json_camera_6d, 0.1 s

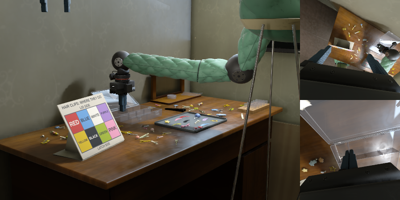R -119 38 1802, 1 98 20, 66 -16 73, 1. L -327 -318 1435, 0 98 20, 46 -18 87, 110. Base. Camera 450, 0 -98 -20
{"right": {"position": [-0.119, 0.038, 1.802], "rotation": [-0.750, -0.131, 0.649, 0.662, -0.156, 0.733], "gripper": 0.001}, "left": {"position": [-0.327, -0.318, 1.435], "rotation": [-0.890, -0.088, 0.447, 0.455, -0.181, 0.872], "gripper": 0.110}, "base": [0.000, 0.000, 0.000]}

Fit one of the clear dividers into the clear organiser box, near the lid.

{"right": {"position": [-0.119, 0.050, 1.804], "rotation": [-0.749, -0.133, 0.649, 0.662, -0.156, 0.733], "gripper": 0.000}, "left": {"position": [-0.327, -0.318, 1.435], "rotation": [-0.890, -0.087, 0.447, 0.455, -0.182, 0.871], "gripper": 0.110}, "base": [0.000, 0.000, 0.000]}
